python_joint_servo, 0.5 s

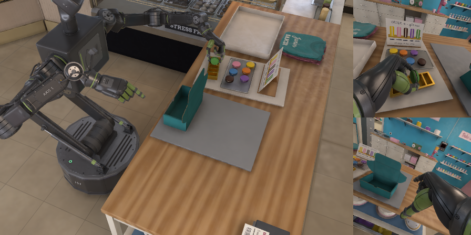R joints 130 78 -94 131 81 -63 64, 425 -225 230, 33 34 -88, 94 0 35, 72, tips 15 -12 123, 15 106 124, 6 43 74, -10 40 66, -21 39 60. L joints 53 58 -35 84 86 -56 39, 603 311 69, 15 -70 -69, -98 -21 0, 23, tips 15 -20 124, 15 -73 125, 6 -44 69, -10 -41 62, -21 -40 55. Torso joints 239. Base. Camera 923 -988 1114, -25 62 -75, 92 38 1
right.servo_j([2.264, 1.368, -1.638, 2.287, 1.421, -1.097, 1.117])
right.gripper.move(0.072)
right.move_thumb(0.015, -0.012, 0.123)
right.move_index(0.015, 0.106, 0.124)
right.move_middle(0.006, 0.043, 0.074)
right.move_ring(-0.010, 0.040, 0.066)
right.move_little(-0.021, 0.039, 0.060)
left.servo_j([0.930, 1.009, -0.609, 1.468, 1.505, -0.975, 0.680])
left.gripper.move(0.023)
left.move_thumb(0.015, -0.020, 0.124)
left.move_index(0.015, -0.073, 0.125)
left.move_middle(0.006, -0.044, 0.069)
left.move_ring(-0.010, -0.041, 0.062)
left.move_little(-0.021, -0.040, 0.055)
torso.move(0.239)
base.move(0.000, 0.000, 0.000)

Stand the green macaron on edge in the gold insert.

right.gripper.move(0.071)
right.move_index(0.016, 0.106, 0.124)
left.servo_j([0.940, 0.980, -0.629, 1.497, 1.450, -0.967, 0.742])
left.gripper.move(0.008)
left.move_thumb(0.015, -0.025, 0.123)
left.move_index(0.016, -0.069, 0.125)
